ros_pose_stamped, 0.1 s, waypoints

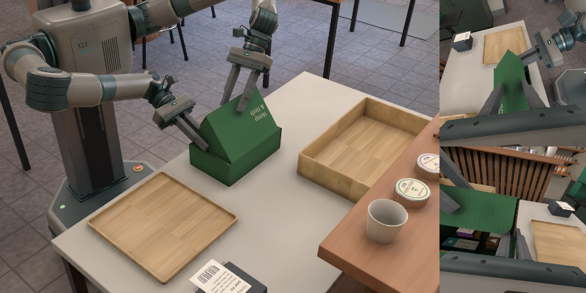R 672 20 104, 90 13 -43, 14 -99 1, 12. L 658 135 181, 15 -61 -78, -99 -13 -8, 52. Base. Camera 1516 -673 927, -60 53 -61, 66 75 -1
right_pose: {position: {x: 0.6719, y: 0.0205, z: 0.1035}, orientation: {x: -0.842, y: -0.063, z: -0.534, w: 0.036}}
right_gripper: {position: 0.0123}
left_pose: {position: {x: 0.6579, y: 0.1350, z: 0.1813}, orientation: {x: 0.702, y: -0.631, z: 0.272, w: 0.186}}
left_gripper: {position: 0.0518}
base: {forward: 0.0000, left: 0.0000, turn_left: 0.000}

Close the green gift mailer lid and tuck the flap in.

right_pose: {position: {x: 0.6662, y: 0.0201, z: 0.1035}, orientation: {x: -0.843, y: -0.061, z: -0.533, w: 0.034}}
left_pose: {position: {x: 0.6591, y: 0.1362, z: 0.1807}, orientation: {x: 0.703, y: -0.631, z: 0.270, w: 0.185}}
left_gripper: {position: 0.0502}
base: {forward: -0.0006, left: 0.0007, turn_left: -0.001}
